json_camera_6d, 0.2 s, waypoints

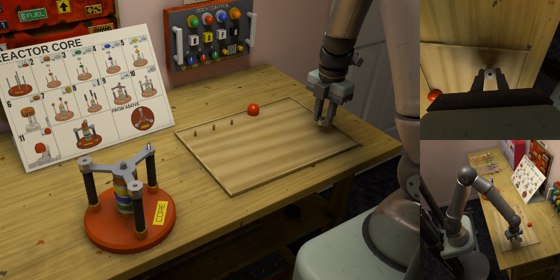R 299 -56 1071, -1 81 58, 63 45 -63, 25. Base. Camera 1479, 1 -82 -58
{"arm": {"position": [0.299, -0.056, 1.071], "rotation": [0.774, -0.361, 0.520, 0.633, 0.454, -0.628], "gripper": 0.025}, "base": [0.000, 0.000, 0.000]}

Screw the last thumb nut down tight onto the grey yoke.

{"arm": {"position": [0.262, -0.060, 1.041], "rotation": [0.721, -0.393, 0.570, 0.693, 0.422, -0.585], "gripper": 0.013}, "base": [0.000, 0.000, 0.000]}
